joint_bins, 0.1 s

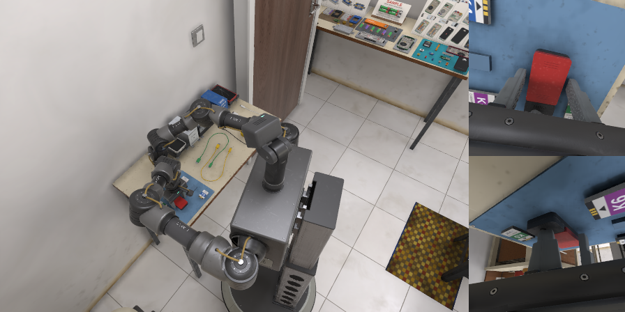R joints 86 14 -110 64 -57 42 7, 544 -62 854, -37 49 -79, -67 -73 -14, 0. L joints 92 -8 -111 81 -69 5 162, 489 -40 845, 1 0 -100, 31 95 0, 59. Torso joints 723. Base. Camera -38 522 2158, 23 -55 -81, -94 -34 -3

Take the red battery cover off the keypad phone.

128 128 128 128 128 128 128 0 128 128 128 128 128 128 128 43 128 128 128 128
